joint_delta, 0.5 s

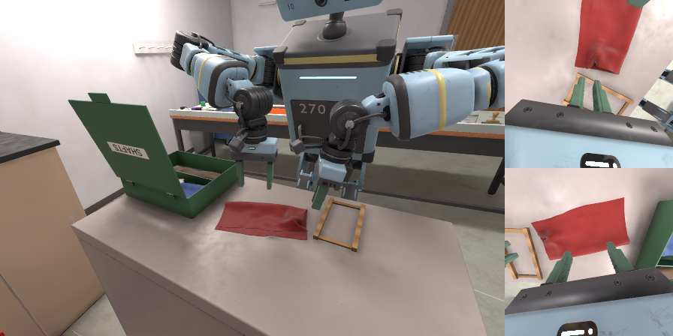R joints 134 24 -118 104 100 -66 60, 478 -94 115, 4 0 -100, 26 -96 1, 65. L joints 123 30 -108 109 91 -62 2, 466 68 95, 6 -21 -98, -97 -25 0, 16. Torso joints 418. Base. Camera 943 169 420, -78 -45 -44, -48 88 -5

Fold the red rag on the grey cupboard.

R489500501483514494488502 L459446477467455527540497 B500500500
